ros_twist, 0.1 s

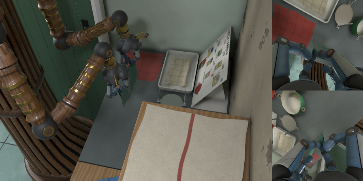R 483 -21 994, 18 9 -98, -91 38 -14, 0, tips 0 0 172, 34 0 132, 0 17 180, -34 0 132. L 511 178 994, 17 -5 -98, 88 -45 17, 0, tips 0 -1 171, 34 0 132, 1 -18 181, -34 0 132. Base. Camera 760 -1027 2155, -13 65 -75, 99 13 -6

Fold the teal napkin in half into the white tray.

right_twist: {linear: {x: 0.000, y: 0.000, z: 0.000}, angular: {x: 0.00, y: 0.00, z: 0.00}}
right_gripper: {position: 0.000}
right_thumb: {thumb_x: 0.000, thumb_y: 0.000, thumb_z: 0.000}
right_index: {index_x: 0.000, index_y: 0.000, index_z: 0.000}
right_middle: {middle_x: 0.000, middle_y: 0.000, middle_z: 0.000}
right_ring: {ring_x: 0.000, ring_y: 0.000, ring_z: 0.000}
left_twist: {linear: {x: 0.000, y: 0.000, z: 0.000}, angular: {x: 0.00, y: 0.00, z: 0.00}}
left_gripper: {position: 0.000}
left_thumb: {thumb_x: 0.000, thumb_y: 0.000, thumb_z: 0.000}
left_index: {index_x: 0.000, index_y: 0.000, index_z: 0.000}
left_middle: {middle_x: 0.000, middle_y: 0.000, middle_z: 0.000}
left_ring: {ring_x: 0.000, ring_y: 0.000, ring_z: 0.000}
cmd_vel: {linear: {x: 0.000, y: 0.000}, angular: {z: 0.00}}
